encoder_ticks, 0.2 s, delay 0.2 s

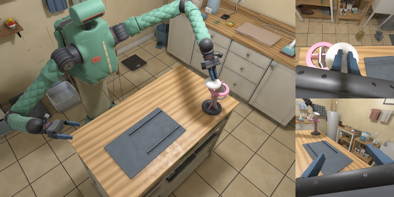R joints -18 53 40 129 109 -47 124, 581 -479 1169, 74 67 -9, 64 -66 40, 110. L joints 126 57 -121 103 -92 49 32, 886 351 1221, 64 -18 -75, -27 -96 0, 14. Torso joints 674. Base. Camera 1281 -617 2124, -47 46 -75, 69 72 1
1848,2648,2499,3520,3288,1516,3461,110,3484,2702,676,3216,998,2609,2411,14,674,0,0,2048

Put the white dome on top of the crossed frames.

1848,2648,2499,3519,3288,1516,3461,110,3471,2728,666,3161,1011,2602,2353,0,675,0,0,2048
